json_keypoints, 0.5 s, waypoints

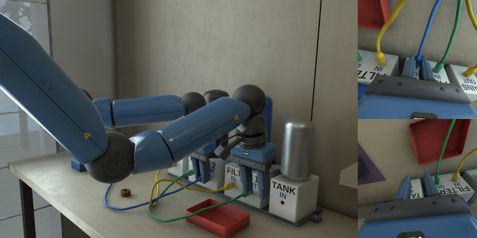R 644 -288 94, 20 4 -98, -17 98 0, 36. L 643 -75 58, 21 4 -98, -18 98 1, 16. Base. Camera 83 -827 410, 52 83 -19, 85 -53 1
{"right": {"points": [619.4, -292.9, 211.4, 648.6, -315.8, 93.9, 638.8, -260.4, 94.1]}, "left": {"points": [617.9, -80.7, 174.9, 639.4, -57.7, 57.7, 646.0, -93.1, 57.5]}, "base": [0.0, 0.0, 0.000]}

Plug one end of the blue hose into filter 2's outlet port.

{"right": {"points": [620.6, -292.6, 210.8, 649.6, -315.6, 93.2, 639.8, -260.2, 93.4]}, "left": {"points": [633.0, -77.9, 174.3, 656.8, -62.8, 57.2, 660.4, -82.5, 57.1]}, "base": [0.2, 0.0, 0.000]}
